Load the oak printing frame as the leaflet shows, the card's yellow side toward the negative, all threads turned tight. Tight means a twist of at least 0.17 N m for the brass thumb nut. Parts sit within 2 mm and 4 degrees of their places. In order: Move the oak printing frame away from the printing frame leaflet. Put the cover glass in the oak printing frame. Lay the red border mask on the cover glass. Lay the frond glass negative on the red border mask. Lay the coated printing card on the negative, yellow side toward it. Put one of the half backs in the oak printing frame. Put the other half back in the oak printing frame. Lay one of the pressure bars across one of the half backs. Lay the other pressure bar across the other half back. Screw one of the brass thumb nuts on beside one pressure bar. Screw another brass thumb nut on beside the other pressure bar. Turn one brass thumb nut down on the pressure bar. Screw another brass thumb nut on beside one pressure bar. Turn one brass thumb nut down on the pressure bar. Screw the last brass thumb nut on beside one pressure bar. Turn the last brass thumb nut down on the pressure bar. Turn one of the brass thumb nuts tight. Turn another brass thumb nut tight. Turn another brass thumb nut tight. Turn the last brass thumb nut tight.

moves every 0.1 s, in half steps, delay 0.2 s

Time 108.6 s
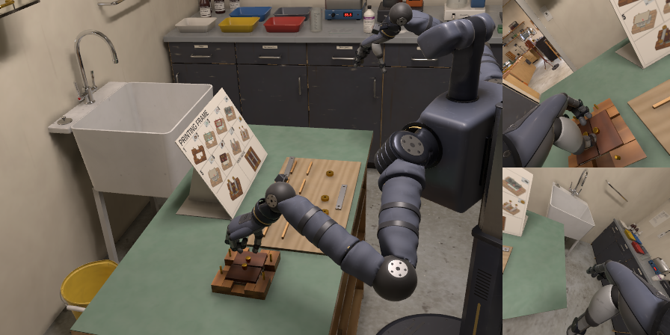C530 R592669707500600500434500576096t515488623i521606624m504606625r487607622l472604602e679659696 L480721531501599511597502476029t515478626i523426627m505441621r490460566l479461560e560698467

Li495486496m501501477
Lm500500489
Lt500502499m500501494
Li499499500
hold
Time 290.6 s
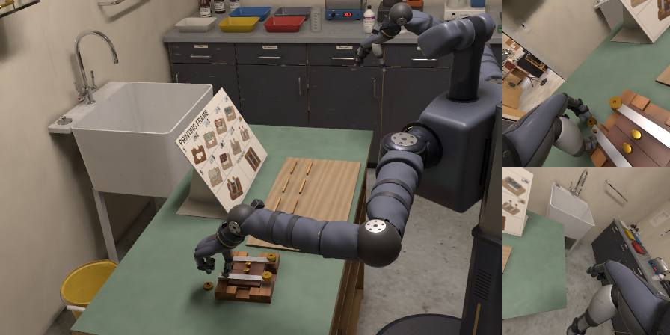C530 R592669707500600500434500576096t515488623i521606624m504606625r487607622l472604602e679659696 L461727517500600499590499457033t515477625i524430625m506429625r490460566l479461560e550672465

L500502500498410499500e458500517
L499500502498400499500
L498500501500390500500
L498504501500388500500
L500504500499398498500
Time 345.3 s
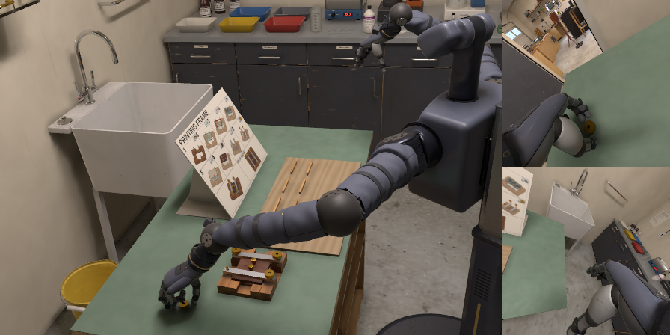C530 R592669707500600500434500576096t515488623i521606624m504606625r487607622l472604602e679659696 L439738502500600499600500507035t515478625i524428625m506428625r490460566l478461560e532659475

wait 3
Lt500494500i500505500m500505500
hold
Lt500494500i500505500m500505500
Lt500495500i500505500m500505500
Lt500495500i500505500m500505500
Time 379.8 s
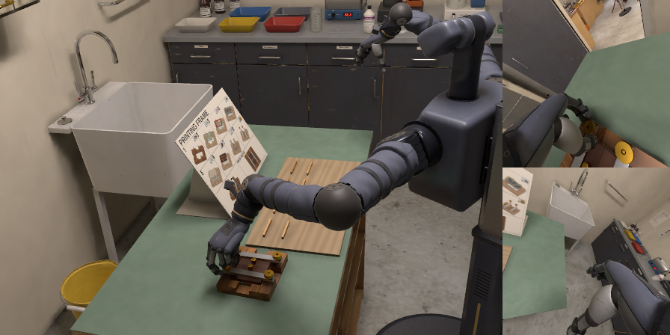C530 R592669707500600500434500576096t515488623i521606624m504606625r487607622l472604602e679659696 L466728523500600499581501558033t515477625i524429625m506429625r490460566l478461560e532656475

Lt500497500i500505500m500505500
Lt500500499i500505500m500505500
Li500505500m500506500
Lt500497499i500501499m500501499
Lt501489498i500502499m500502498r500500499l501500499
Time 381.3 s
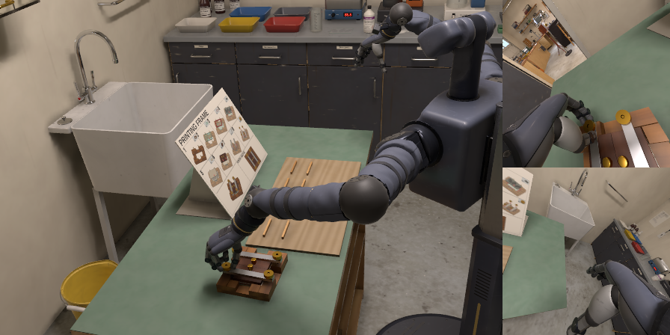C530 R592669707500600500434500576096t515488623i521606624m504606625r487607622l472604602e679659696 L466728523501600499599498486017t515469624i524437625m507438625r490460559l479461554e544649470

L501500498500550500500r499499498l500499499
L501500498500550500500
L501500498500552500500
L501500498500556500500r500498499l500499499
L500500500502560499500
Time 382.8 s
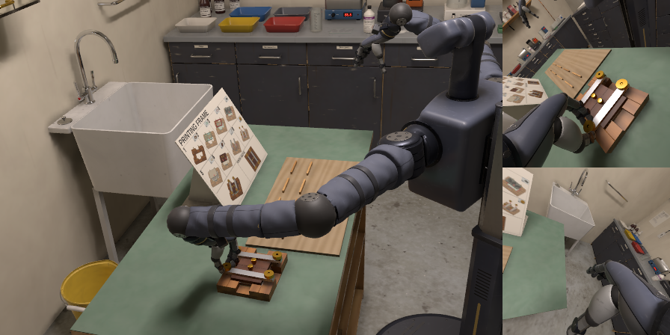C530 R592669707500600500434500576096t515488623i521606624m504606625r487607622l472604602e679659696 L466728523500600500429500429017t515469624i524437625m507438625r490457556l478458551e520666484

L502498501498600499500
L500498500496564499500
hold
hold
hold
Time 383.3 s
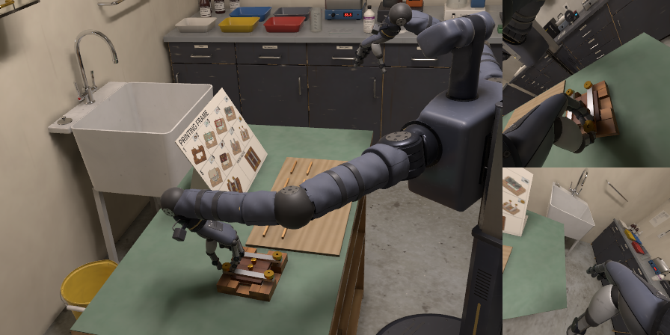C530 R592669707500600500434500576096t515488623i521606624m504606625r487607622l472604602e679659696 L466728523501600499400501502017t515469624i524437625m507438625r490457556l478458551e510669497

hold
hold
hold
L502498499
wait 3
Lt501492498i499504499m500504499
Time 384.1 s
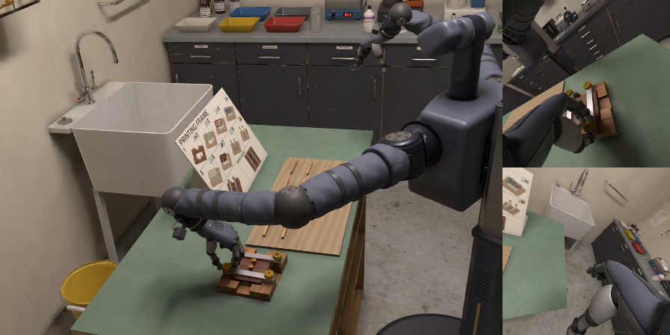C530 R592669707500600500434500576096t515488623i521606624m504606625r487607622l472604602e679659696 L466728523500600499400500502017t515469624i524437625m507438625r490457556l478458551e510669497

L500498500500498500500t500499500i500500501m500501500
L500498500500496500500t500501500i500498500m500499500
L500498500500488500500t500502500i500497500m500497500
L500496500499450502500t500503499i500496499m500496499
L501496498499410502500t500506500i500494500m500493500r500501502l500501501
L501496496501392502500t500505500m500495500r500504504l501503503
Re499500502 L501496498501388502500r500501505l500501504e553492436
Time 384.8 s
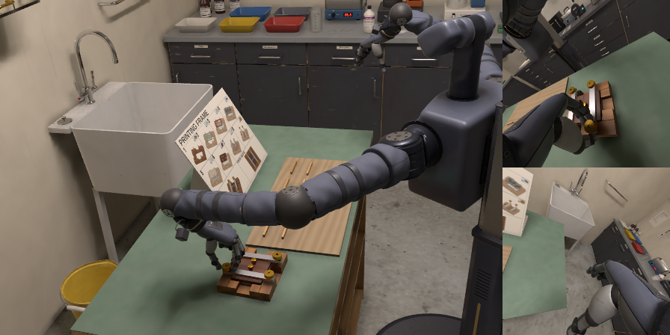C530 R592669707500600500434500576096t515488623i521606624m504606625r487607622l472604602e679659696 L466727523500600498401500485023t515472624i524434626m507434625r490457556l478458551e511669496

L502498499502388501500r500501503l501501503
L502500501502388501500r500499504l501501505
L502500499499388502500l501501504e585492428
L502498501501388502500r500499503l500500504
L502498501501390502500i499500500r500500502
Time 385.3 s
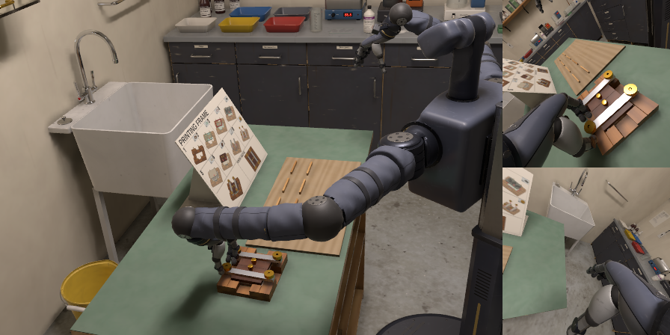C530 R592669707500600500434500576096t515488623i521606624m504606625r487607622l472604602e679659696 L466727522501600498462498408033t515477624i524429626m507429625r490459561l479461556e526666479

L500500500501394502500
L499498502501408504500r500501501
L502498501501426504500
L502500501499434502500r500501501
L500500500499438502500e506444508
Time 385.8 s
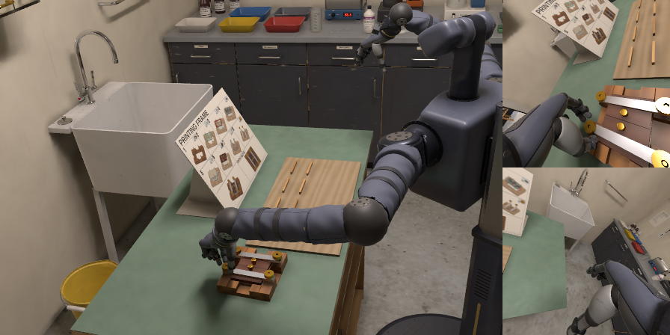C530 R592669707500600500434500576096t515488623i521606624m504606625r487607622l472604602e679659696 L466727522501600498555498417033t515477624i523429626m507429625r490459565l478461560e545659467

L501500502502442501500
L501500504502444501500e498480506
L501500502500444500500
L500498500499438502500e492516500
L498500499499426502500
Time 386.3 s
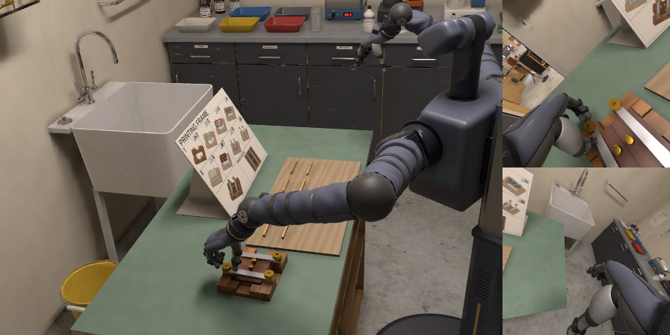C530 R592669707500600500434500576096t515488623i521606624m504606625r487607622l472604602e679659696 L466727523501600499591498459033t515477624i523429626m507429625r490460566l478461560e547647469

L498500501499416502500
L498502499499406502500
L498504499499398502500
L499504502498426499500
L500502500498468499500
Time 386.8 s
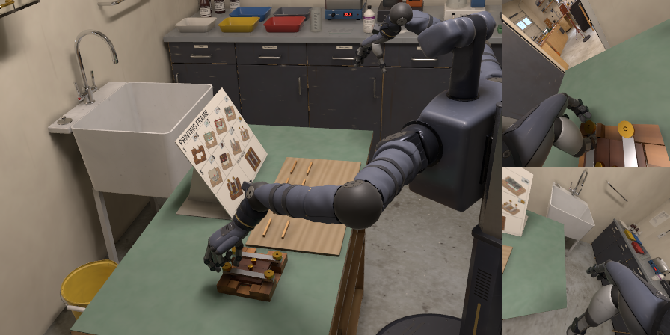C530 R592669707500600500434500576096t515488623i521606624m504606625r487607622l472604602e679659696 L466727523500600499596500529033t515477624i523429626m507429625r490460566l478461560e539653471

hold
hold
hold
hold
hold
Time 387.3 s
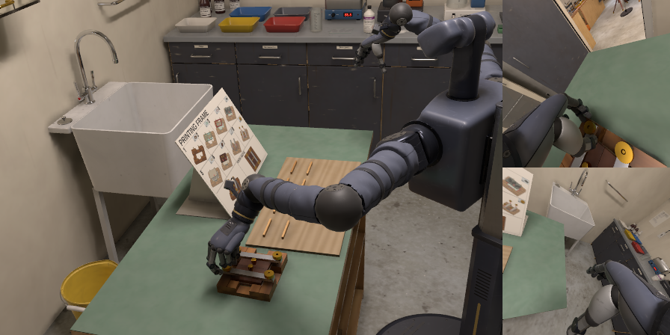C530 R592669707500600500434500576096t515488623i521606624m504606625r487607622l472604602e679659696 L466727523500600499581501559033t515477624i523429626m507429625r490460566l478461560e532656475

hold
hold
Lt500495500i500506500m500505500
hold
Lt500495500i500507500m500505500
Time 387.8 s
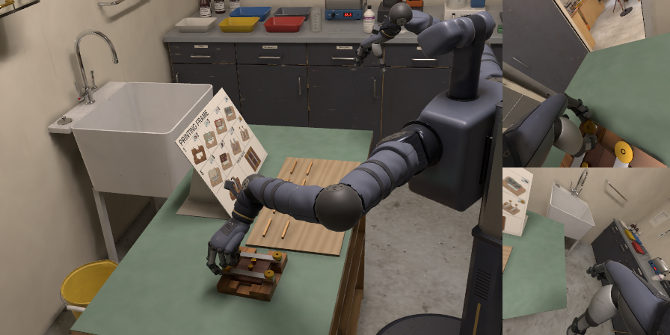C530 R592669707500600500434500576096t515488623i521606624m504606625r487607622l472604602e679659696 L466727523500600499581501559033t515477624i523429626m507429625r490460566l478461560e532656475

Lt500495500i500507500m500505500
Lt500496500i500507500m500505500
Lt500501500i500502499m500505500
Lt500495498i500505498m500502499
Lt501488497i499507498m499504498r500500497l501500498
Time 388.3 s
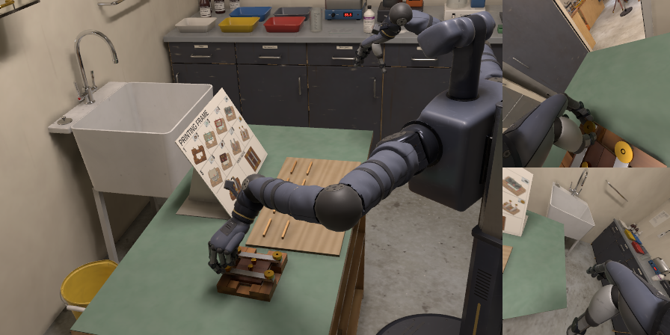C530 R592669707500600500434500576096t515488623i521606624m504606625r487607622l472604602e679659696 L466727523500600499581501559019t515472625i524438627m507437626r490460566l478461560e532656475

Lt501484496i499508498m499505497
Lt501488497i499507498m500504498r500500497l501500497
L502500501500518500500r500500497
L500500500501560498500r500500497l501500497e545484473
L500500500501594498500r500500497
L502500499500598500500t501488496i498508497m500505498r500500497l500500498
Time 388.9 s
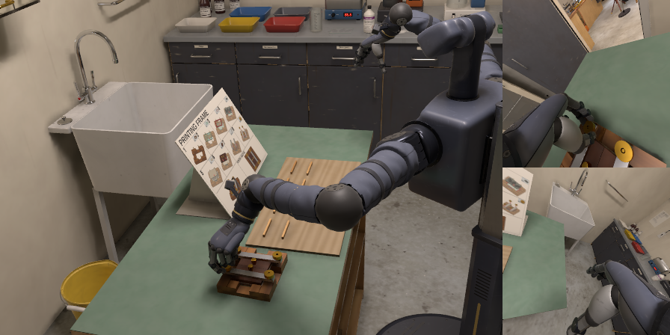C530 R592669707500600500434500576096t515488623i521606624m504606625r487607622l472604602e679659696 L466728523500600499584501554017t515470624i525439626m506437625r490460562l479461557e533655474

L502500499501592498500t502486496m499506498r500499497l500500498
L500500500501578498500t501485496i498510497l500500498
L500498500502562501500t501486496m500507497l500499498
L501498498502552501500i498510497r499499499e502470509
L501500498502550501500l500499499
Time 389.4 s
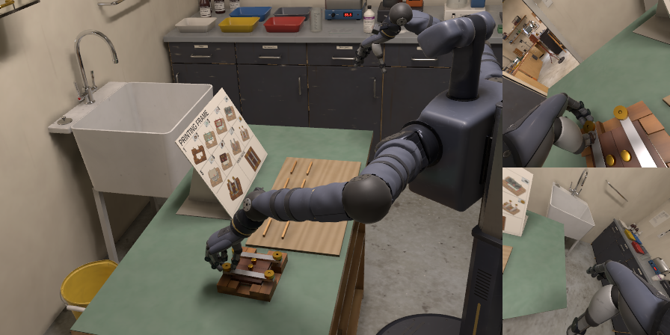C530 R592669707500600500434500576096t515488623i521606624m504606625r487607622l472604602e679659696 L466728523501600498597498475017t516470624i524439626m506438625r490459558l479461553e545647469

L499500498500552500500t501487496i498509497m500505498r500499499l500499499
L501498498500558500500t501485496i498510497m499506498r500499499
L500500500500562500500r500499499l500499499
L500500500501562498500r500499499
L500500500501574498500m500505498
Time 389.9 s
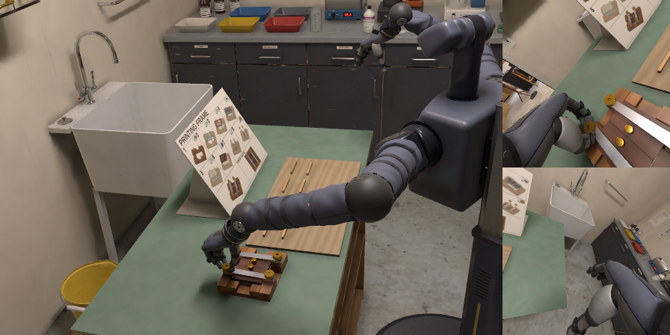C530 R592669707500600500434500576096t515488623i521606624m504606625r487607622l472604602e679659696 L466728523500600499573499432017t516470624i524439626m506438625r490458556l478459551e546649468

L500500500501594498500
L500500500501608498500
L498500499499612498500
L500500500498614499500
L499500502498614499500
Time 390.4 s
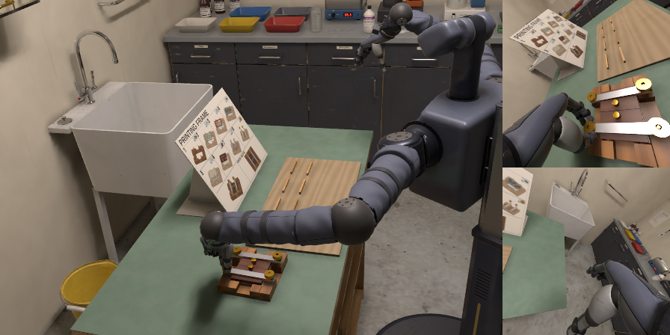C530 R592669707500600500434500576096t515488623i521606624m504606625r487607622l472604602e679659696 L466728523500600499505499400017t516470624i524439626m506438625r490457556l478458551e536663472

L499500502499614498500
L500500500499614498500
L500500500499612498500t499485495
L500500500497610497500
L500498500496584499500e476502535
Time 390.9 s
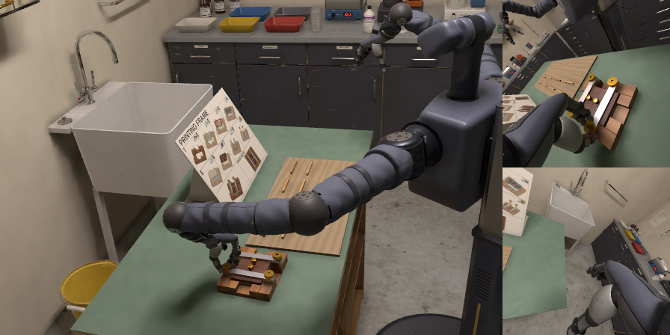C530 R592669707500600500434500576096t515488623i521606624m504606625r487607622l472604602e679659696 L466728523499600500416500446017t516470624i524439626m506438625r490457556l478458551e516667489

L500498500496542499500
hold
hold
Lt501487496i498509497m500505498
Lt500494498i499504498m500502499
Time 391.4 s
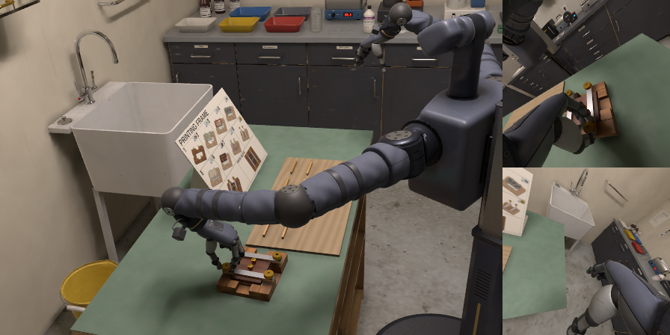C530 R592669707500600500435500576096t515488623i521606624m504606625r487607622l472604602e680658696 L466728523501600499400501502017t515470624i524439626m506438625r490457556l478458551e510668497

L500498500500498500500t501500500i501500500m500501500
L500498500500496500500t500501500i500499500m500499500
L500500500500496500500t500502500i500497500m500497500
L500498500499470502500t500503500i499496500m500496500
L500496500499428502500t500506500i500490500m500493500r500501502l500501501
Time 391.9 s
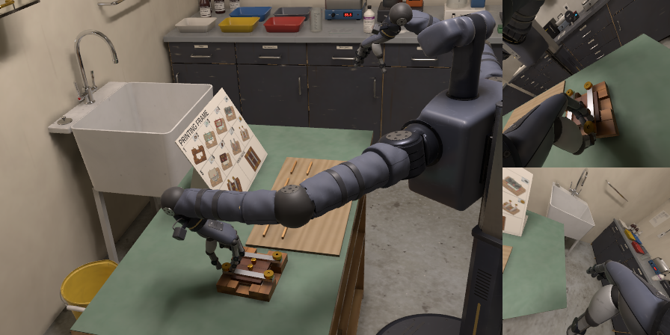C530 R592669707500600500435500576096t515488623i521606624m504606625r487607622l472604602e680658696 L466728523501600499400501500020t515472624i525438626m506436625r490457556l478458551e510668497

L501496496499400502500t500504500i500493500m500495500r500502506l501503503
L501498496500390500500r500501504l501502505
Re502500501 L502498499502388501500e558486433
L502498501501388502500r500502503l500500502
L502498501501388502500r500502504l500499503
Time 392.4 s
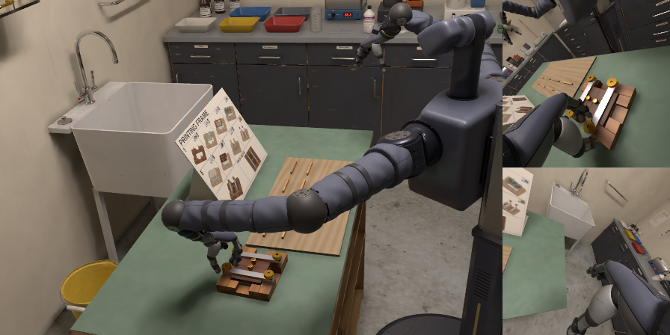C530 R592669707500600500434500576096t515488623i521606624m504606625r487607622l472604602e680658696 L466727522501600498428499431033t514477624i524429626m506430625r490459560l479461555e516666489

L502498499501388502500e583484434
L502500499501388502500r500500502l500500502
L502500501501390502500i500501499l500500501
L502500501499402502500r500499501
L501498502499422502500r500499501l501500501
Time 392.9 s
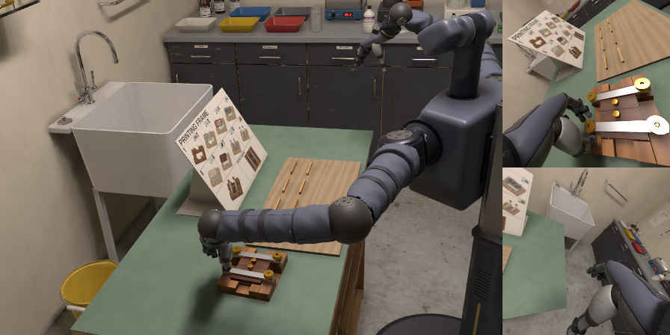C530 R592669707500600500434500576096t515488623i521606624m504606625r487607622l472604602e680658696 L466727522501600498523498403033t514477624i524429626m506429625r490461565l478460558e537662471

L499498502501434502500
L500500500501440502500l500501501
L502500501499444502500
L501500502499450502500
L501500504502452501500e494468515
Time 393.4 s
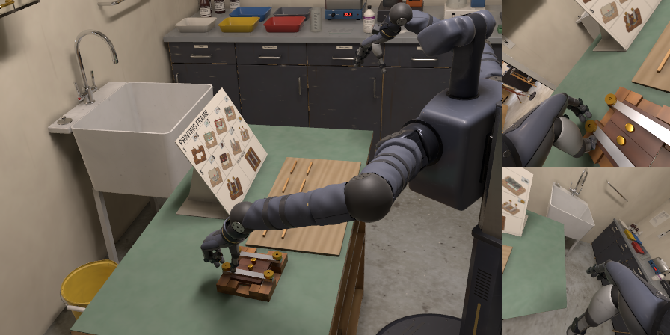C530 R592669707500600500434500576096t515488623i521606624m504606625r487607622l472604602e680658696 L466727522501600498580498439033t514477624i524430625m506429625r490460566l479461560e545647469

L502500501502452501500
L501500498500450500500
L498500499500434500500
L498500501499418502500
L498500501499406502500
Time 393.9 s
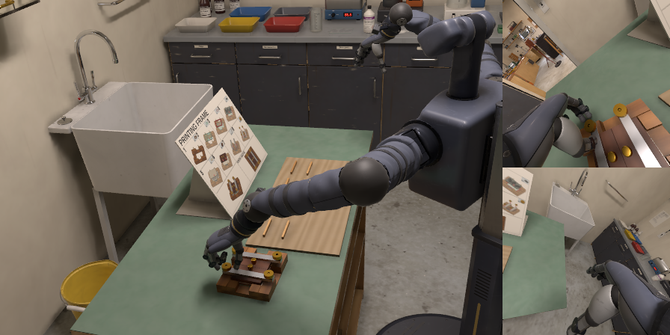C530 R592669707500600500434500576096t515488623i521606624m504606625r487607622l472604602e680658696 L467727523501600499598499482033t514477624i524430625m506429625r490460566l478461560e544640472

L498502499498396501500
L500504500498416501500e444550524
L502504501498458499500
hold
hold
